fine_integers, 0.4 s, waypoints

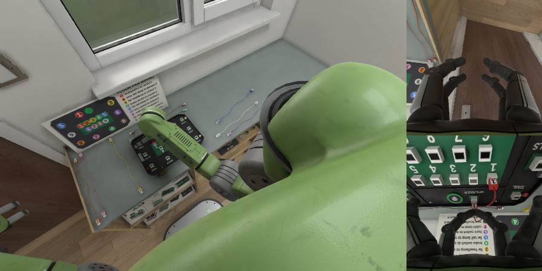R 538 -91 61, 45 -1 -89, 1 100 -1, 126, tips 19 -98 131, 18 103 128, -18 8 146, -18 -8 146. L 474 435 147, 49 8 -87, -17 98 0, 30, tips 18 23 147, 18 -23 146, -18 -23 147, -18 23 147. Base. Camera 84 -39 731, 39 -29 -87, -60 -80 0
53766,-9142,6107,165,26777,-137,12610,1865,-9824,13093,1842,10335,12806,-1842,798,14571,-1842,-764,14572,47351,43490,14711,-2287,26156,565,2966,1842,2284,14681,1842,-2282,14646,-1842,-2298,14677,-1842,2289,14659,0,0,0

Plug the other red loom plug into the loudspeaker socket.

53633,-9187,4739,166,26804,-156,12610,1866,-9832,13086,1842,10332,12814,-1842,-803,13765,-1842,823,13766,47330,43497,14718,-2288,26160,561,2969,1842,2294,14682,1842,-2260,14655,-1842,-2313,14683,-1842,2298,14653,3,-8,-2
